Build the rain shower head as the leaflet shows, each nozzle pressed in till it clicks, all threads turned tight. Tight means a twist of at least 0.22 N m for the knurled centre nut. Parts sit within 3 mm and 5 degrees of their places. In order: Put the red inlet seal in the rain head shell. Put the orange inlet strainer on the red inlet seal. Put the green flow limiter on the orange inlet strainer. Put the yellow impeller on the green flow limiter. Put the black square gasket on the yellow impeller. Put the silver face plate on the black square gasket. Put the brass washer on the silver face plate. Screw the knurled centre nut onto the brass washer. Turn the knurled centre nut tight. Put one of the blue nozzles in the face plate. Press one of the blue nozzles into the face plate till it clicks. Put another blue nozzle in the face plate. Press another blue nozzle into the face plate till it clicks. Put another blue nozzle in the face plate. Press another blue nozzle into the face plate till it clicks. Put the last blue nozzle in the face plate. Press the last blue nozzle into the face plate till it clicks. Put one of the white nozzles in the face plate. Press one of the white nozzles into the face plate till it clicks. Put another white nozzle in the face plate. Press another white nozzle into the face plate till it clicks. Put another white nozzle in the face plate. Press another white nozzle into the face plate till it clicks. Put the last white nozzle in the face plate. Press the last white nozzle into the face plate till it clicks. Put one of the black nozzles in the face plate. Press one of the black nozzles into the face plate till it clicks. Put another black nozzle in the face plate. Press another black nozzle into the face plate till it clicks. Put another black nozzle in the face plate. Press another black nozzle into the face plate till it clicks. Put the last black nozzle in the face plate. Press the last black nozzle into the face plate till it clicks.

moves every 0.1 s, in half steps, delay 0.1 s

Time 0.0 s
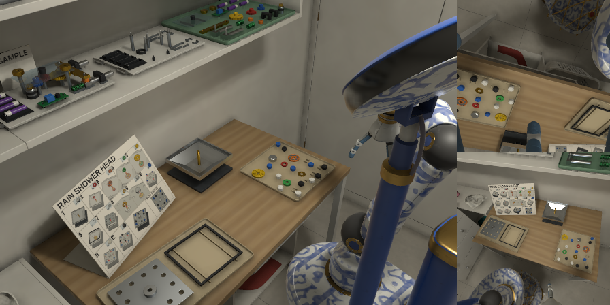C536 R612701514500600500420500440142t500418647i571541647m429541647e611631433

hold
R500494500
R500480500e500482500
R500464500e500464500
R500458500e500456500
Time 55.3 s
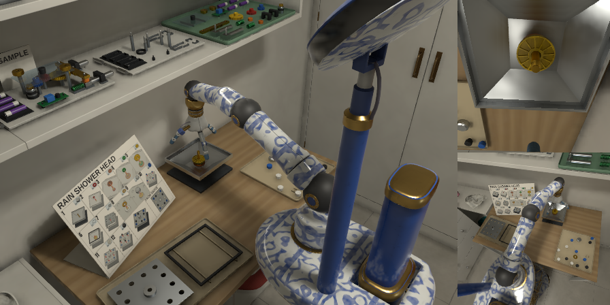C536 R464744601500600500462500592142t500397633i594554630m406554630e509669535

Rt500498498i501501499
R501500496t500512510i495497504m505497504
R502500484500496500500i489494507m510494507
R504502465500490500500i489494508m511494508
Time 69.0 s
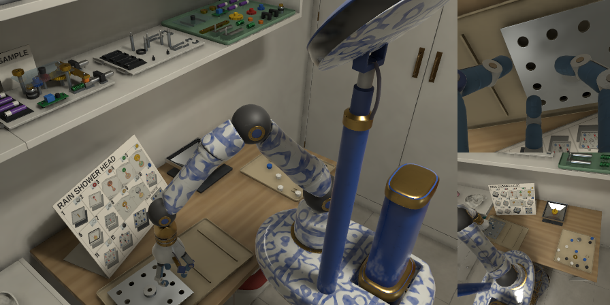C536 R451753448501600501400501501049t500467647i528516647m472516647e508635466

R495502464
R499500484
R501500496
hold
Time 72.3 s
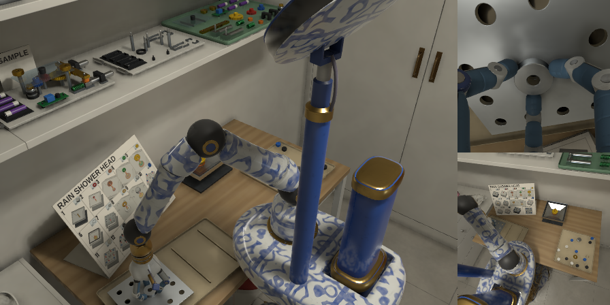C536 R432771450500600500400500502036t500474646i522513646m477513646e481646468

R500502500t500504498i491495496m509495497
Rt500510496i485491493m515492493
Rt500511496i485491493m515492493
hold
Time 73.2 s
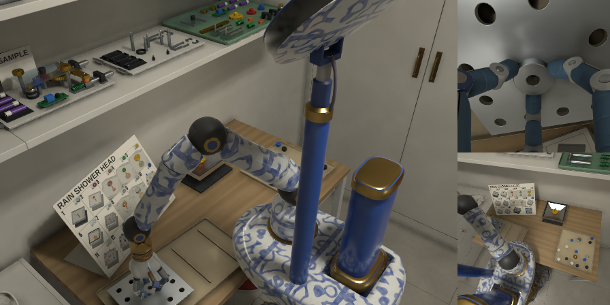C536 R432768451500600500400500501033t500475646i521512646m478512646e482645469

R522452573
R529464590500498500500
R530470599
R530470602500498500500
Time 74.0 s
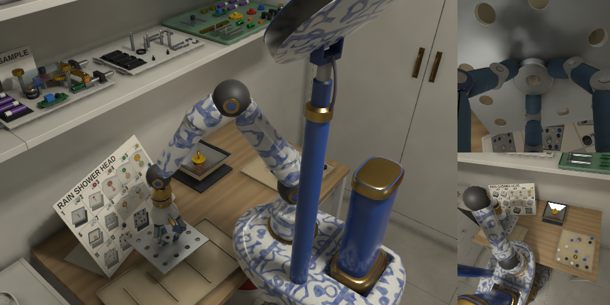C536 R444753490500600499400500499033t500475646i521512646m478512646e497630489

R531472597502498501500
R531472597
R531470597501498498500
R530470599i486493494
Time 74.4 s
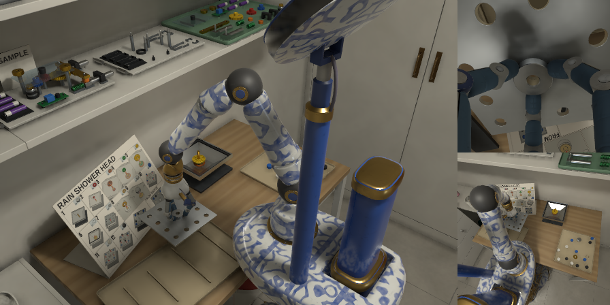C536 R451747511499600499400499498033t500475646i521512646m478512646e505626497

R528474600
R530476602
R530480602500498500500
R530484602
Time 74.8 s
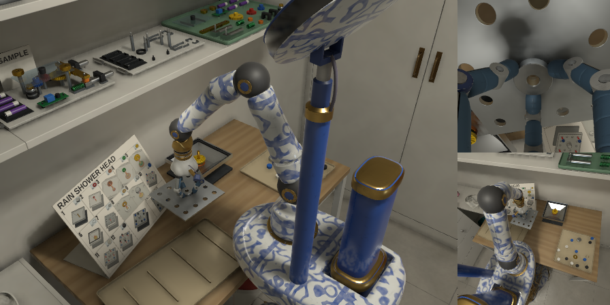C536 R458742533500600499400500497033t500475646i521512646m478512646e511625504

R527488605503498500500
R526492604503498500500
R524494602
R522498603
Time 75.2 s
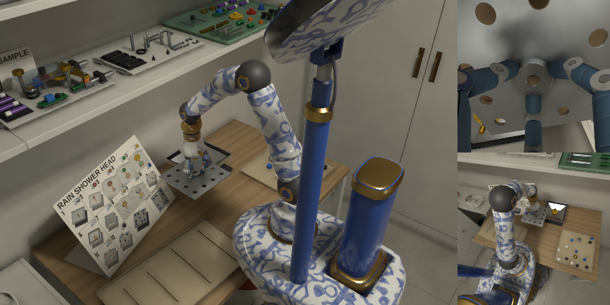C536 R464740556500600499400500495033t500475646i521512646m478512646e512627512

R516500606500498500500
R509500609
R501500607502498501500
R493502604
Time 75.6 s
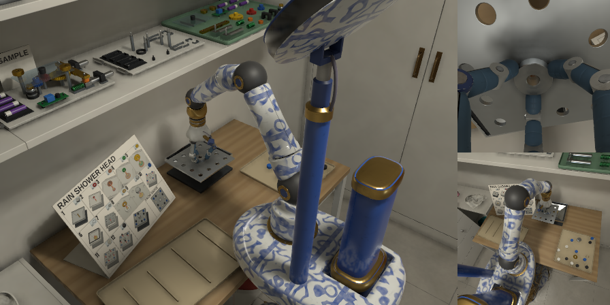C536 R467740579500600499400500494033t500475646i521512646m478512646e511633524

R486508596503498500500
R485512585
R487512559
R491508534
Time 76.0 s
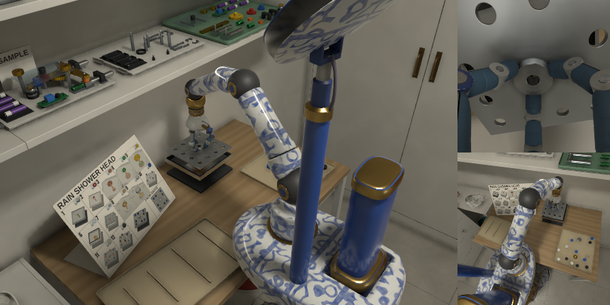C536 R465742599500600499400500493033t500475646i521512646m478512646e507645537

R495502514
R498498503502500501500
hold
hold
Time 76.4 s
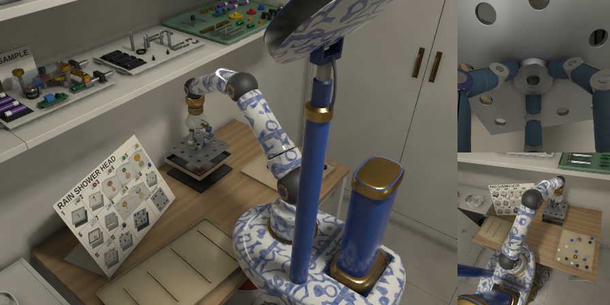C536 R464743602500600500400500493033t500475646i521512646m478512646e506649540

R498500499
R498504499
R498506499
R498508499501498498500m515494493
R498510499
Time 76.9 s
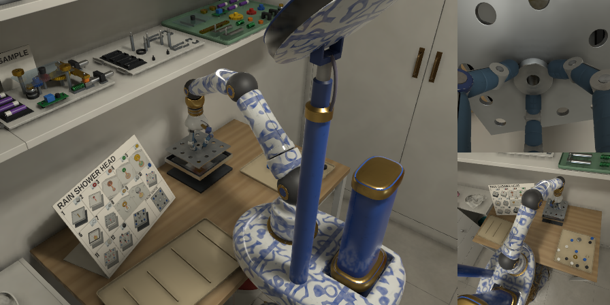C536 R463744602500600500400500493033t500475646i521512646m478512646e506649540

R500510500
R501508498
R501508498
R500510500
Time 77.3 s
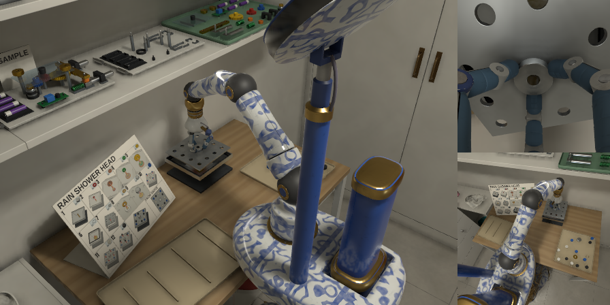C536 R463746602500600500400501492033t500475646i521512646m479513645e505650541

R500510500
R500510500
R501510498
R501510498m513493494
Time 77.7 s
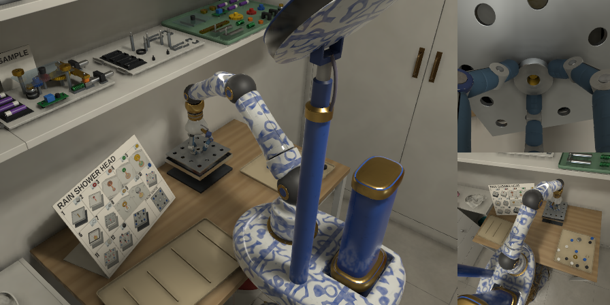C536 R463749602501600500400501492033t500475646i521512646m479513645e505651541

R500508500
R500508500
R500508500
R500510500
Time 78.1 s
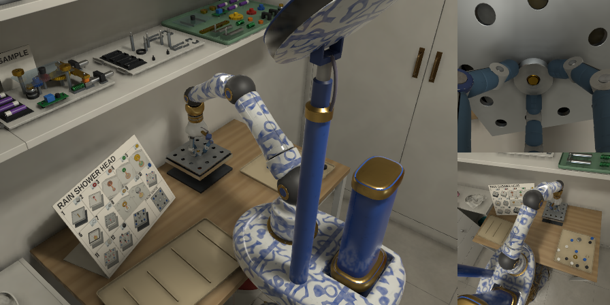C536 R463751602501600500400501492033t500475646i521512646m479512645e504652542

R500510500
R500510500
R501508498
R501508498
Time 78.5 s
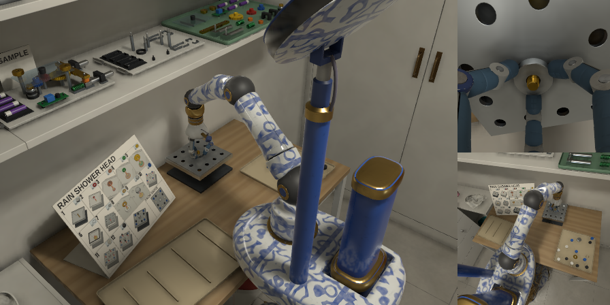C536 R463754602501600500400501492033t500475646i521512646m479512645e504653543

R500506500
R500498500
hold
hold
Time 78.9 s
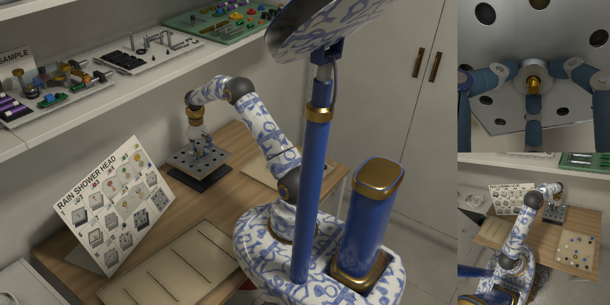C536 R463754602501600500400501492033t500475646i521512646m479512645e504653543

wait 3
Rt500508497i490495496m511495496
Rt500503499i496498499m504498499
Rt500499500i501500500m499500500
R500498500t500499500i501500500m499501500
Rt500498500i501501500m499501500
R500496500t500498500i502501500m498501500
R500490500t500497500i502502500
R500484500t500498500i503502500m498501500
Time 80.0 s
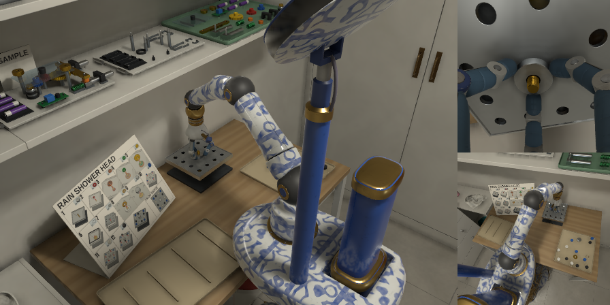C536 R463754602500600500400501492039t500472646i523513646m476514646e504653543

R500474500t500498500i503502500m498501500
R500466500t500498500m498502500
R501470498
R501480498m499501500
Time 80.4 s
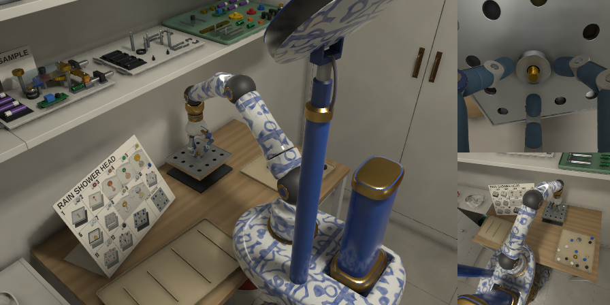C536 R463749602500600501400500492045t500469646i526515646m474515646e505651541

R500490500i501500500
Rm499500500
hold
hold
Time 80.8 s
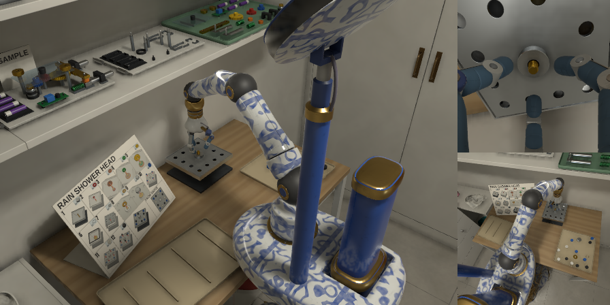C536 R463746602500600500400501492047t500468646i528516646m472516646e505650541

Rt500497501i502502501m498501501
Rt500485505i513508504m487507504
Rt500469505i528516504m472516504
Rt500462501i537521500m463521500
Rt500467496i531518496m469518496
Rt500479495
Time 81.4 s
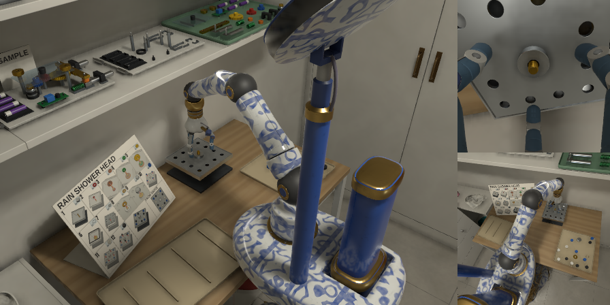C536 R463746602500600500400501492106t500439651i553531651m447530651e505650541

hold
Ri502501499
hold
hold
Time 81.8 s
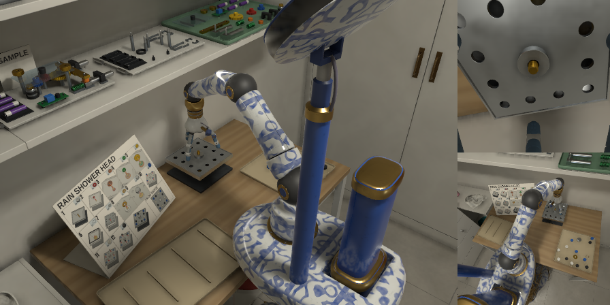C536 R463746602500600500400501492142t500418647i571541647m429541647e505650541

R513500500t500511500i495497500m505497500
R530500498500504500500t500513500i491495500m510495500
R556500496500510500500t500512500i490494500m510494500
R581502494500514500500t500508500i491495500m510495500
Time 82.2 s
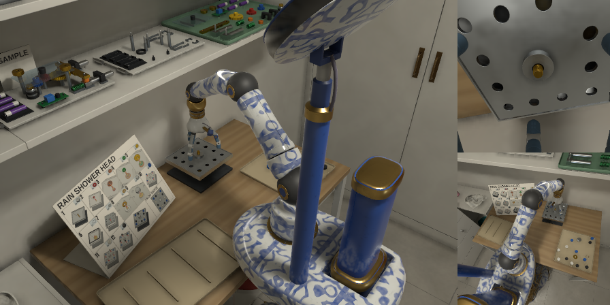C536 R466746602500600500400501493133t500427647i565538647m435538647e507648540

R596504494500516500500t500506500i491495500m510494500
R605508493500518500500t500505500i491494500m510494500
R606512491498520499500t500505500i491495500m510494500
R609514491498520499500t500506500i490495500m510494500
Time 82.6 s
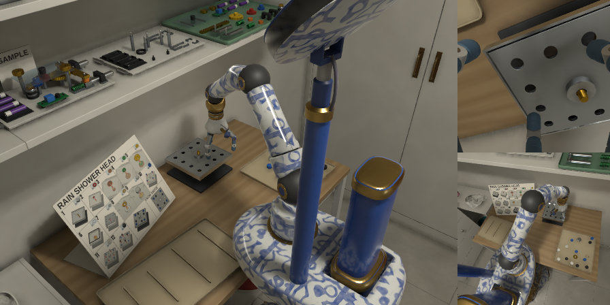C536 R486747600500600501400500505108t500436647i554531647m447530647e516641538

R606518494500518500500t500507500i490495500m510494500
R607522492500518500500t500508500i490494500m510494498
R605526493498518499500t500508500i490494496m510494494
R605530493498518499500t500508500i490494492m510494490
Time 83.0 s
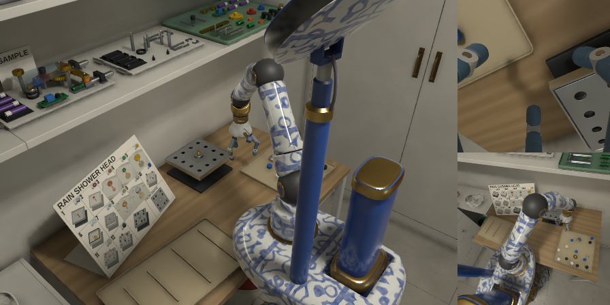C536 R510751598500600500402500519085t500445647i542525647m459523646e526637537

R602530493500520500500t500508500i490494488m511494488
R603528491500520500500t500510495i491494489m504498494
R606530491498518499500t500512491i497498495m503498496
R605530493498518499500t500512488i497498497m502499498
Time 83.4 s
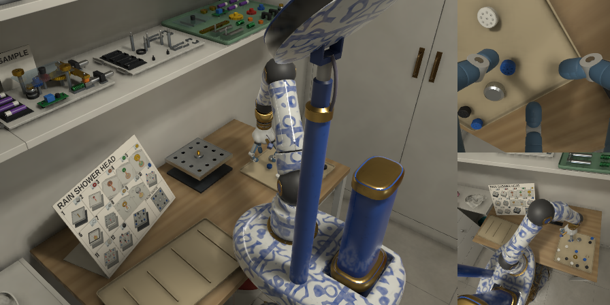C536 R532758596500600500406500533057t500456646i529517635m472516635e535637540

R603530494501518498500t500510492i500500499m501500499
R602530493501518498500t500505501i496498498m504498498
R596528491500518500500t500496503i499500500m501499500
R586524493500516500500t500499498i499500500
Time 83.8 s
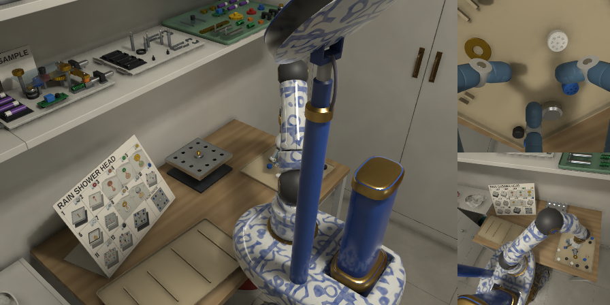C536 R555765594500600500411500546045t500469636i526515632m474515633e545640544

R562518495501510498500t500502494
R537510498501506498500t500502497i498498499m503499499
R516504499t500504498i493496497m507496496
Rt500499500i500499500m501500499
